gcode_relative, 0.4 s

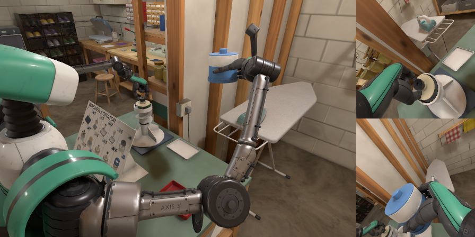R 625 -151 522, 8 93 -37, 100 -9 -1, 91, tips 15 -11 123, 20 95 126, 3 95 126, -13 93 122, -28 94 107. L 587 333 267, 0 2 -100, -97 24 1, 13, tips 14 -28 124, 14 -69 126, 7 -43 69, -10 -41 61, -21 -40 55. Base. Camera -12 -541 738, 61 61 -50, 71 -71 0

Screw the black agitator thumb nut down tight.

T1 G91 G1 X0.0 Y0.0 Z0.0 A0.0 B0.0 C0.0 S76.2
T2 G91 G1 X1.3 Y0.4 Z0.3 A-0.2 B0.3 C-43.2 S0.0
T2 M100 (middle) 0.1 -0.1 -2.7
T2 M100 (ring) 0.1 -0.9 -2.5
T2 M100 (little) -0.8 -0.6 -1.2
M100 (base) 0.1 0.0 0.0
